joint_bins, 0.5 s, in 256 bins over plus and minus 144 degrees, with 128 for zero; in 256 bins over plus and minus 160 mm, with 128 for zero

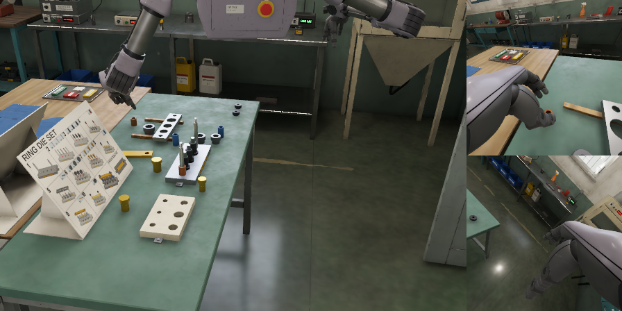R joints -13 69 127 43 -62 40, 449 -425 377, 0 0 -100, 100 0 0, 96, tips 15 -12 123, 26 105 124, 5 106 125, -16 106 122, -40 102 103. L joints -6 29 83 45 -35 21, 469 426 104, 19 -44 -88, -92 -40 0, 44, tips 15 -18 124, 23 -76 125, 5 -77 125, -11 -41 66, -27 -38 59. Torso joints 673. Base. Camera -1404 174 869, 87 -9 -48, -10 -100 2

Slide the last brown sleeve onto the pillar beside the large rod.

128 128 128 128 128 128 255 128 128 128 128 128 128 128 128 128 128 128 128 128 128 128 130 125 121 126 132 129 115 128 128 128 128 128 128 128 128 128 128 128 128 128 128 128 128 128 128 128
